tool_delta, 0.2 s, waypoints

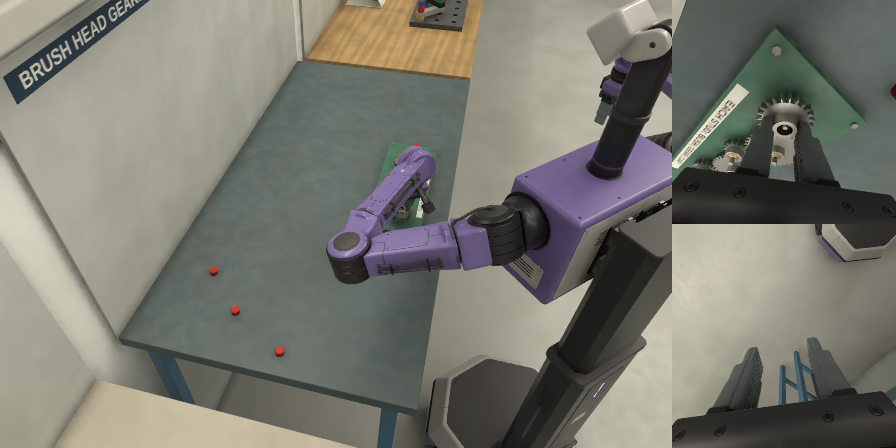R 798 882 1320, 0 100 0, -82 0 -57, 50. L 170 1002 1063, -9 95 29, -95 0 -31, 25. Base. Camera 1063, -1 71 70, 100 1 0

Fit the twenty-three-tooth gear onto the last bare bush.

R500500500 L503500506500500500490 B500500500
